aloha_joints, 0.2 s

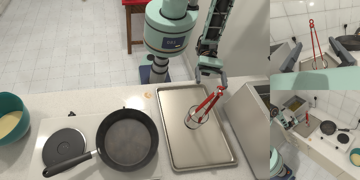R joints -3 45 3 126 24 -92 -6, 656 -36 1141, 93 -34 16, -34 -94 0, 80. Torso joints 244. Camera 942 -343 1580, -54 6 -84, 11 99 1
[-0.052, 0.792, 0.054, 2.193, 0.427, -1.606, -0.104, 1.00, 0.244]

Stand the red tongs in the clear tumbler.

[-0.062, 0.754, 0.070, 2.262, 0.449, -1.642, -0.102, 1.00, 0.244]
